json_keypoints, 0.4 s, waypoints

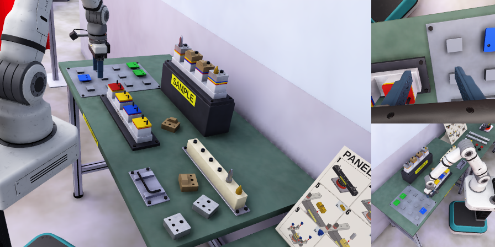R 500 120 106, -1 -1 -100, 58 81 -1, 65. Base. Camera -458 -724 691, 77 35 -53, 48 -87 13
{"arm": {"points": [500.7, 121.2, 225.8, 474.9, 85.4, 106.4, 524.6, 154.4, 105.3]}, "base": [0.0, 0.0, 0.000]}

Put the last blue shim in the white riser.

{"arm": {"points": [552.4, 233.5, 170.9, 527.1, 198.7, 51.0, 578.0, 267.9, 50.9]}, "base": [-0.1, 0.0, -0.001]}
